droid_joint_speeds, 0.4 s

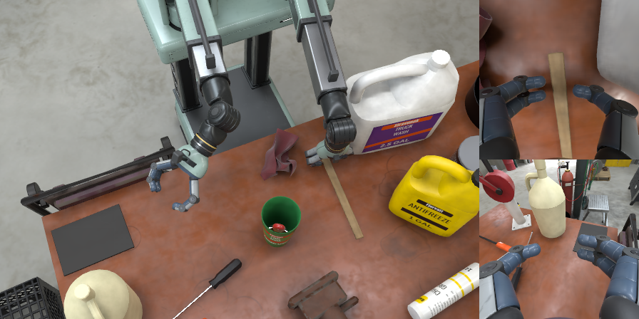R joints 8 97 89 -54 -65 158, 644 -437 241, 38 -79 -47, -91 -42 -3, 52, tips 0 -35 132, 12 33 133, -12 34 133. L joints -13 87 190 -2 -96 -90, 609 52 17, -14 7 -99, 23 97 4, 37, tips 0 28 130, 12 -26 130, -12 -26 130. Torso joints 681. Camera 1124 -434 1362, -41 16 -90, 38 93 0

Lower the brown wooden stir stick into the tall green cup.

[0.00, 0.00, 0.000, 0.00, 0.00, 0.00, 0.59, 0.000, 0.000, 0.000, 0.000, 0.000, 0.000, 0.000, 0.000, 0.000, 0.00, -0.04, 0.000, 0.00, 0.04, 0.00, 0.71, 0.000, 0.000, 0.000, 0.000, 0.000, 0.000, 0.000, 0.000, 0.000, 0.000]
